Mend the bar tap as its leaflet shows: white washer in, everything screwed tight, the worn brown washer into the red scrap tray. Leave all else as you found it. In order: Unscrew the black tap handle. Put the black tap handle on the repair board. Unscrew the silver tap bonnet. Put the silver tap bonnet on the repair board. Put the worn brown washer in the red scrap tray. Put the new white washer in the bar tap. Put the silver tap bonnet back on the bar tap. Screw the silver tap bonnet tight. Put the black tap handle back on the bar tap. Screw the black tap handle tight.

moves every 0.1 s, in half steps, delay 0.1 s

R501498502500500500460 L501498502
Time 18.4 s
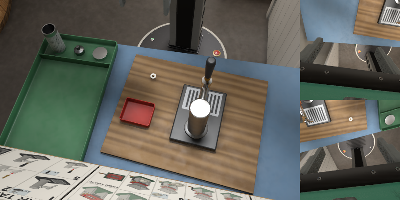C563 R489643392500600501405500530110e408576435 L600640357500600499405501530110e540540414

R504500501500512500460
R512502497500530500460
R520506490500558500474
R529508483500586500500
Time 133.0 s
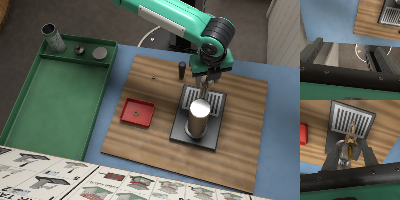C563 R534696364500600500593500536045e457625415 L600640357500600499405500530110e540540414

R499498502500394500500
R499498502500394500500
R499498502498392501500
R499496502498392501500
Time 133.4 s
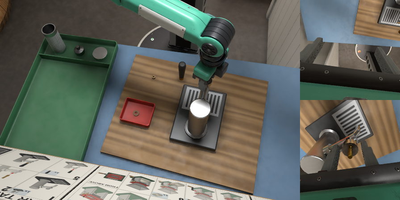C563 R534696364500600500541500591045e457624415 L600640357500600499405500530110e540540414

R499496502500394500500
R499498504500394500500
R499498504500394500500
R499498502500392500500
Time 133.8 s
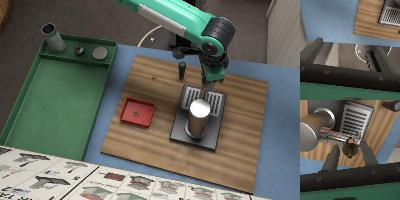C563 R534696364500600500466500594045e457623415 L600640357500600499405500530110e540540414

R499498502500392500500
R499498502500394500500
R499498502500418500500
R499498502500458500500
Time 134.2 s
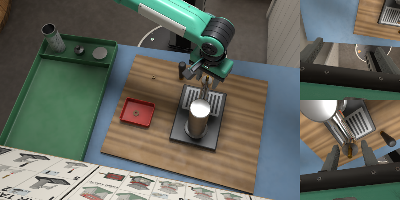C563 R534696364500600500411500545045e457622415 L600640357500600499405500530110e540540414

hold
hold
R499498504500500500460
R499498504500500500460
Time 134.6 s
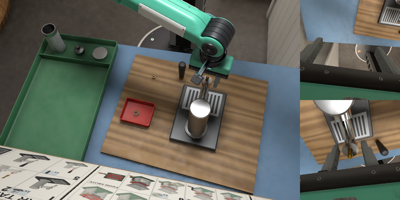C563 R534696364500600500406500535045e457622415 L600640357500600499405500530110e540540414

R499498502500500500460
hold
R499498502500524500500
R499498502500568500500
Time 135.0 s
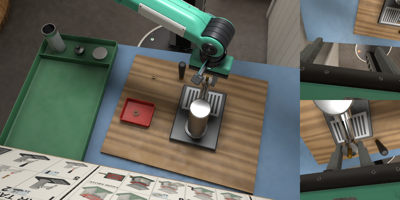C563 R534696364500600500407500536030e457622415 L600640357500600499405500530110e540540414

R499498502500600500500
R499498502500610500500
R499498502500610500500e499514504
R499498502500610500500
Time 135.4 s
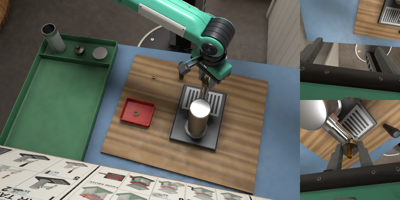C563 R534696364500600500452500588030e457623415 L600640357500600499405500530110e540540414

R499498502500610500500
R499498502500612500500
R499498502500612500500
R499498502499610498500
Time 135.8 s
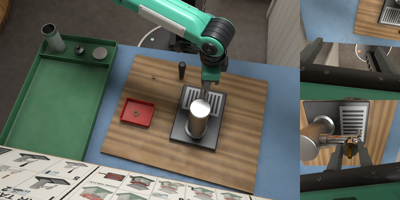C563 R534696364500600500530500596030e457625415 L600640357500600499405500530110e540540414

R499498502499610498500
R499498502500612500500
R499498502500612500500
R499498502500612500500
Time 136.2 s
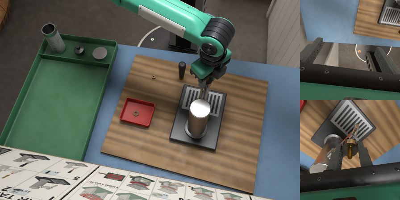C563 R534696364500600500589500545030e457626415 L600640357500600499405500530110e540540414

R499498502499610498500
R499498502499610498500
R499498502499596498500
R499498502499572498500
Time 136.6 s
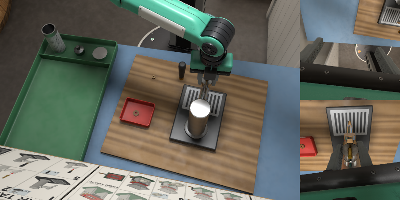C563 R534696364499600500595500468030e457627416 L600640357500600499405500530110e540540414

R499498502499552498500
R499498502499544498500
R499498502499544498500
R499498502499544498500
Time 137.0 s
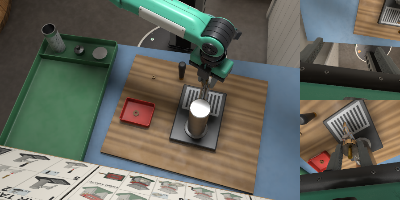C563 R534696364499600500576500435030e457628416 L600640357500600499405500530110e540540414

R499498502499538498500
R499498504500484500500
hold
hold
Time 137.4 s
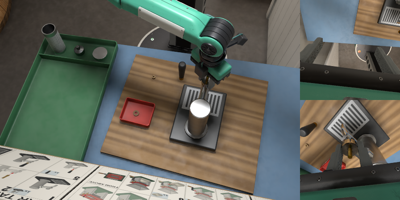C563 R534696364500600500572500430030e457628416 L600640357500600499405500530110e540540414

hold
hold
R499498504501498502520
hold
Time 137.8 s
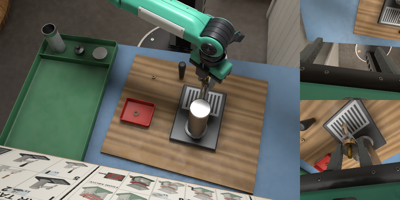C563 R534696364500600500573500431040e457628416 L600640357500600499405500530110e540540414

hold
hold
R499488502
R499472502
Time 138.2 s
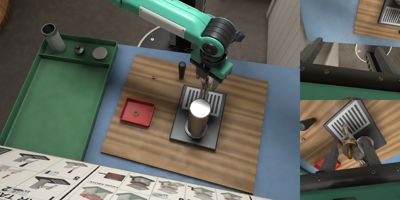C563 R534695364499600500573501432050e457628416 L600640357500600499405500530110e540540414

R499456502
R497444503
R496444509499488498500
R490454517500470500500
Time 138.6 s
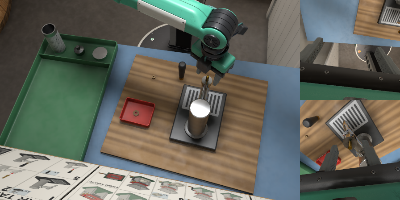C563 R534686365500600500575500434050e455622415 L600640357500600499405500530110e540540414

R484470530500444500500
R479488542500418500500
R475498549500400500500
R472502554500390500500
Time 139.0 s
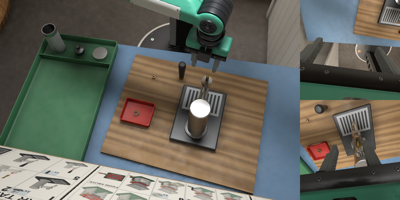C563 R530682372499600500598500482050e447620415 L600640357500600499405500530110e540540414

R472504554500386500500
R472504554501386502500
R472504554501386502500
R472506554501386502500
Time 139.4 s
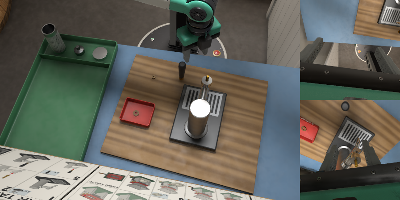C563 R524683383499600499580501561050e438618417 L600640357500600499405500530110e540540414

R475510549502386499500
R477514544502386499500
R479522537501386502500
R486528531501386502500
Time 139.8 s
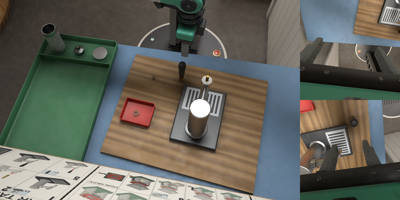C563 R519687392499600500509501600050e431618419 L600640357500600499405500530110e540540414

R488536524501386502500
R492542517500386500500
R495550510500384500500
R497554505502384499500
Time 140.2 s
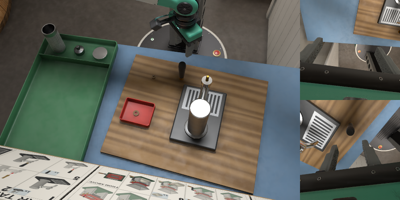C563 R517696395499600499433500574050e430620419 L600640357500600499405500530110e540540414

R499556502501388502500
R499554502501392502500
R499546502500408500500
R499534502500430500500
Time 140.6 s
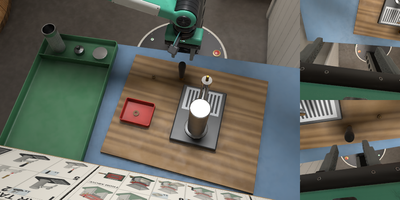C563 R517707395499600500400499507050e432623419 L600640357500600499405500530110e540540414

R499520502500458500500
R501506502500482500500
R499500504
hold
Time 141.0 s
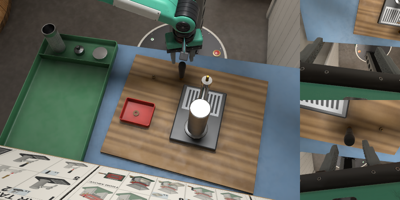C563 R517710395499600500401499488050e433624419 L600640357500600499405500530110e540540414

R499498502
R501508502499500498496
R501524502
R499540502
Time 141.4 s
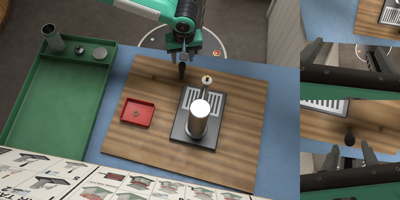C563 R517713395500600500401500488046e433626419 L600640357500600499405500530110e540540414

R500550500
R501556502
R499556502
R499546502
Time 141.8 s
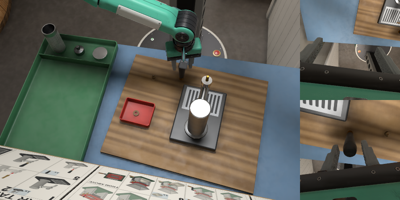C563 R517724395500600500401500487046e435633420 L600640357500600499405500530110e540540414

R499532502
R499516502
hold
hold
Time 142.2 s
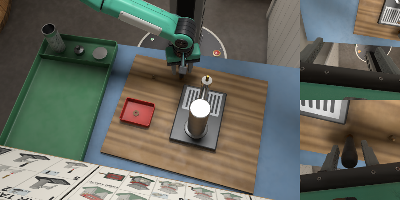C563 R517729395500600500401500488046e436635421 L600640357500600499405500530110e540540414

R501498502499500498460
R501498502500500500460
R499498502498500501460
hold
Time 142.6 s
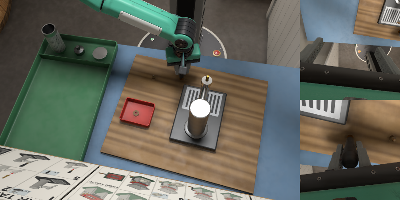C563 R517729395500600500401500487026e436635421 L600640357500600499405500530110e540540414

R499496502
R499480502
R499458502500498500500
R499432502500490500500
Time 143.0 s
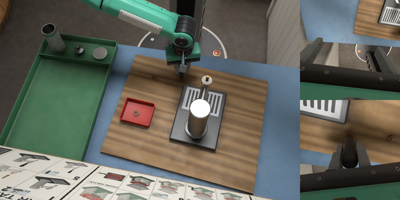C563 R517725395500600499401500487026e435633420 L600640357500600499405500530110e540540414

R499412504500482500500
R499396504500478500500
R499390504500476500500
R499386502500474500500
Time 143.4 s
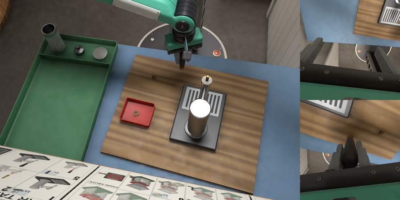C563 R517705395501600499404500473026e431620419 L600640357500600499405500530110e540540414

R499386502502474501500
R501388498502474501500
R507392488500472500500
R519404465500470500500
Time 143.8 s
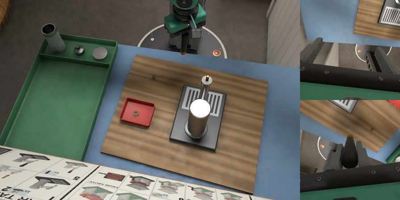C563 R518681394500600500411500454026e430607418 L600640357500600499405500530110e540540414

R533424443500468500500
R544452421500470500500
R549478409498472501500
R548492407498476501500
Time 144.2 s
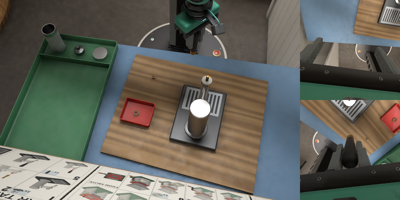C563 R526671378500600500423501436026e442603416 L600640357500600499405500530110e540540414

R545500416498478501500
R530510444498486501500
R515520471498492499500
R503516489
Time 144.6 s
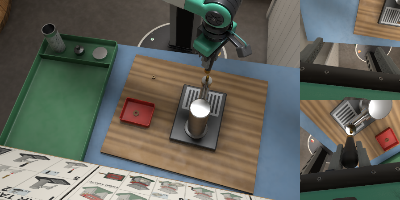C563 R534672365500600500431500428026e454606414 L601641357500600499405500530110e540540414

hold
hold
hold
hold
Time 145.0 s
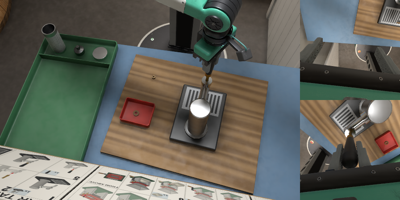C563 R534673364501600500431500427026e455606414 L600640357500600499405500530110e540540414

R499500502
R497502503
R497504503
R497508503
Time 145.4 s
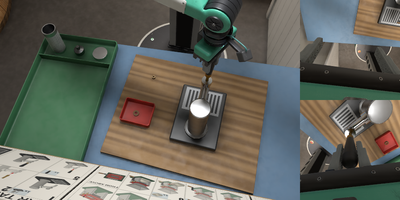C563 R534674364501600500431500427026e455607414 L600640357500600499405500530110e540540414

R499510502
R499510502
R499506502
R499504502
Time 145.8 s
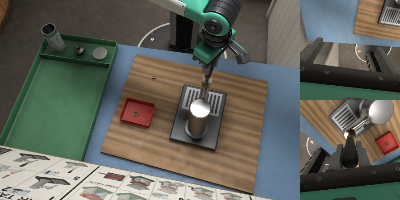C563 R534677364500600500431500427026e455608414 L600640357500600499405500530110e540540414

R499502502
R499502502
hold
R499502502
R499498502
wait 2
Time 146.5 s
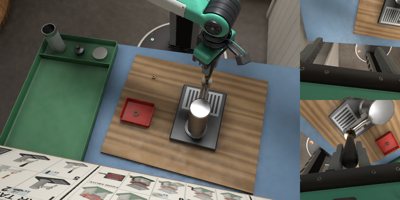C563 R534677364500600500431500427026e455608414 L600640357500600499405500530110e540540414

hold
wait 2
R499498502498546501500
R499498502500592500500
R499498502500612500500
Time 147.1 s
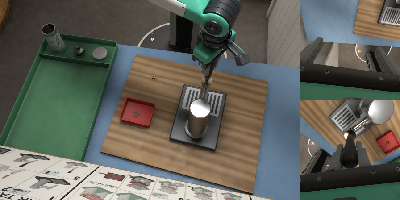C563 R534677364500600500417500444026e455608414 L600640357500600499405500530110e540540414

R499498502500612500500
R497498503500614500500
R497498503499614498500
R497500503499614498500
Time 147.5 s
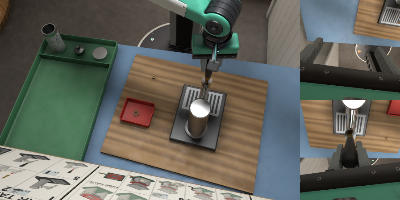C563 R534677364500600500402500522026e455607414 L600640357500600499405500530110e540540414

R499500502500614500500
R499500502500614500500
R499500504500614500500
R499500504499614498500
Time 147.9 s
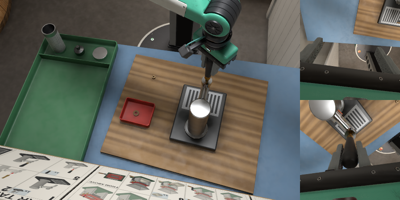C563 R533677364500600500450500587026e456607414 L600640357500600499405500530110e540540414

R499500502499614498500
R499500502499614498500
R499500502499614498500
R499500504499614498500
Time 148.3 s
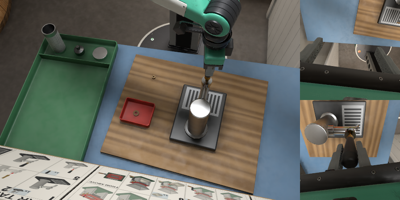C563 R533677364500600500530500595026e456606414 L600640357500600499405500530110e540540414

R499500502499614498500
R499500502499614498500e508492498
R499500502500614500500
R501500502500614500500
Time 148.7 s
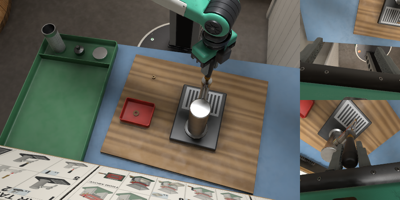C563 R533677364500600500590500543026e456604414 L600640357500600499405500530110e540539413

R499500502499614498500
R499500502499614498500
R499500504499614498500
R501500504500614500500
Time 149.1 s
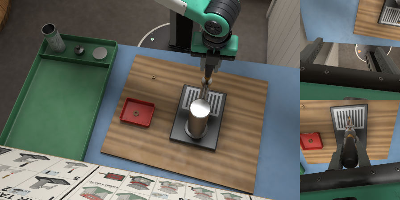C563 R533677364500600500593500463026e456603414 L600640357500600499405500530110e540540413

R501500502500614500500
R501500502500614500500
R499500502499614498500
R499500502499614498500
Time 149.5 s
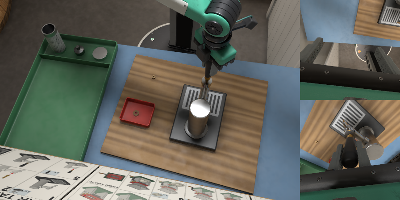C563 R534677364499600500535500407026e457601414 L600640357500600499405500530110e540540413

R499502502499608498500
R501500502500568500500
R501500502500526500500
hold
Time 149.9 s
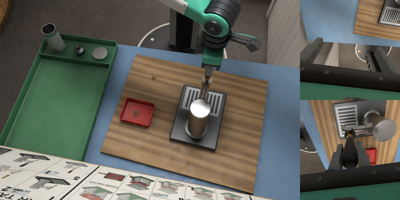C563 R533677364500600500475500403026e458600414 L600640357500600499405500530110e540540413

hold
R499498502500500500500
hold
hold
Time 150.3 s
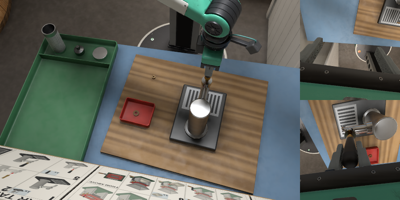C563 R534677364500600501474501403026e458600414 L600640357500600499405500530110e540540413

hold
R499498502498500501515
hold
hold
hold
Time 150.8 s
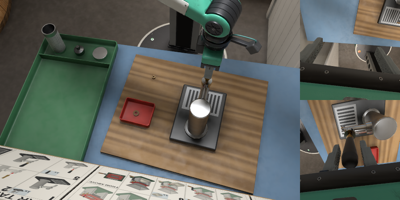C563 R533677364499600500474500403041e458600414 L600640357500600499405500530110e540540413

R499498504500496500500
R499498504499462498500
R499500504499418498500
R499500502498392501500
R499500502498384501500
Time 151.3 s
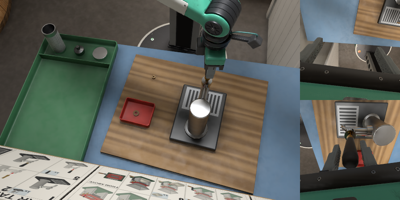C563 R534678364500600500512500401041e457601414 L600640357500600499405500530110e540539413

R499498502498384501500
R497498503500384500500
R497498503499386502500
R499498502498384501500
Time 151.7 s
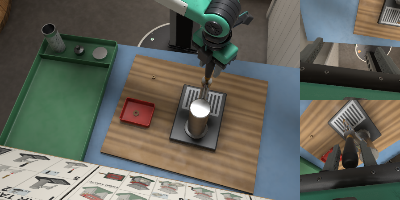C563 R534678364500600500582500443041e456603414 L600640357500600499405500530110e540539413

R499498504500384500500
R499498502500386500500
R499498502498386501500
R499498502498384501500
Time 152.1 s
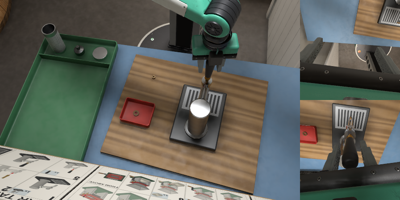C563 R534678364500600500598500522041e456605414 L600640357500600499405500530110e540539413

R497498505500384500500
R497496503500384500500
R499496502498386501500
R499498502498386501500
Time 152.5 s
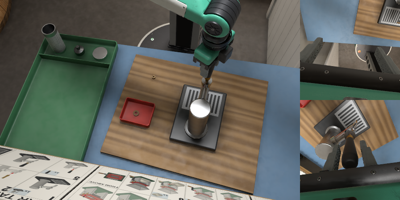C563 R533677364500600500549500587041e456606414 L600640357500600499405500530110e540539413

R499498502500384500500
R499498502500384500500
R499498502498386501500
R499498504498386501500
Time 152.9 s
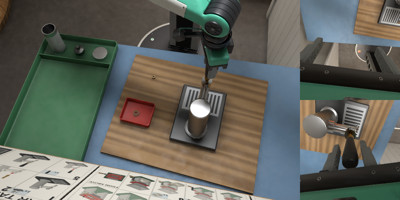C563 R534677364500600500468500595041e455607414 L600640357500600499405500530110e540539413

R499498504501384502500
R497498503501384502500
R499498502500384500500
R499498502498386501500
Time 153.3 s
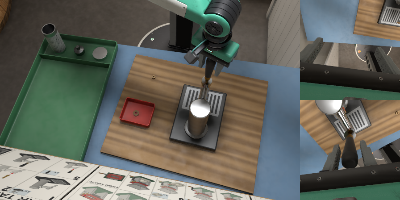C563 R533677364500600500408500540041e455608414 L600640357500600499405500530110e540539413

R499498502498384501500
R499496502500388500500
R499496502500422500500
R499498504500466500500
